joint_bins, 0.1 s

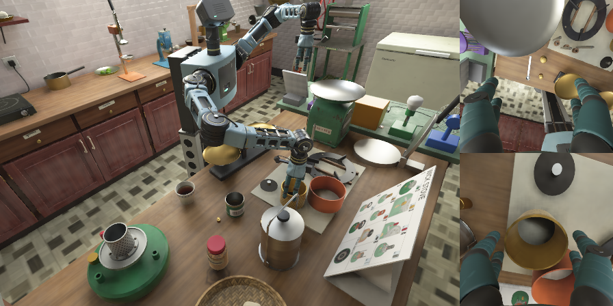R joints 80 53 -94 82 85 -78 -56, 528 -316 94, 0 0 -100, 8 100 0, 110, tips 19 -63 131, 19 63 131, -19 63 131, -19 -63 131. L joints 141 41 -115 97 -53 97 -40, 435 184 418, 0 0 -100, 0 -100 0, 112, tips 19 66 131, 19 -66 131, -19 -66 131, -19 66 131. Torso joints 752. Base. Camera 599 -1045 815, -34 71 -61, 92 39 -5

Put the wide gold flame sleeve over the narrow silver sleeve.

127 128 127 127 128 129 128 231 128 130 128 128 126 128 128 126 128 128 130 128 128 128 128 128 128 128 128 255 128 128 128 128 128 128 128 128 128 128 128 128 128 128 128 128
